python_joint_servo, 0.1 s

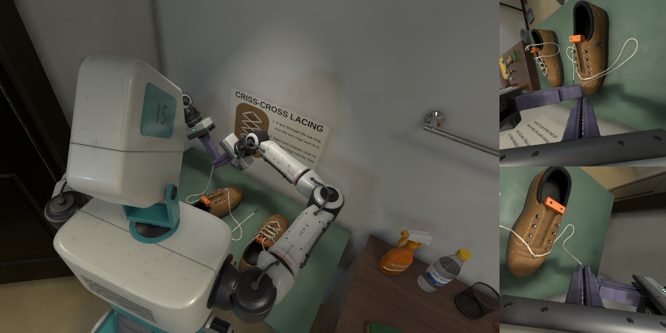R joints 95 21 -90 84 -71 55 67, 524 86 185, 9 63 -77, 11 76 64, 4. L joints 97 34 -96 67 -47 76 19, 556 94 184, -9 -63 -77, 12 76 -64, 3. Torso joints 300. Base. Camera -180 -269 924, 70 21 -68, 37 -92 9
right.servo_j([1.654, 0.371, -1.565, 1.465, -1.243, 0.963, 1.168])
right.gripper.move(0.004)
left.servo_j([1.696, 0.600, -1.667, 1.163, -0.818, 1.323, 0.332])
left.gripper.move(0.003)
torso.move(0.300)
base.move(0.000, 0.000, 0.000)

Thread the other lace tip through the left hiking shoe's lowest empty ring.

right.servo_j([1.653, 0.369, -1.565, 1.463, -1.244, 0.962, 1.166])
right.gripper.move(0.001)
left.servo_j([1.695, 0.599, -1.667, 1.163, -0.815, 1.325, 0.333])
left.gripper.move(0.014)
